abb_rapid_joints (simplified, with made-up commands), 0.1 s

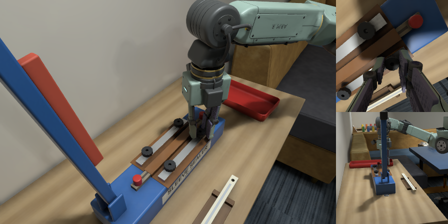R joints 45 105 -74 114 -70 98 99, 631 108 96, 0 0 -100, -44 -90 0, 24. Torso joints 540. Base. Camera 394 417 461, 58 -51 -63, -67 -74 -2
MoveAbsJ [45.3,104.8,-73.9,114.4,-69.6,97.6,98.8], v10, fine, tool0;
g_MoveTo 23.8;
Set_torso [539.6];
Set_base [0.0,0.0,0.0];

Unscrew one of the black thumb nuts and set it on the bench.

MoveAbsJ [45.0,103.4,-73.0,114.4,-70.4,99.1,71.3], v60, fine, tool0;
g_MoveTo 16.0;
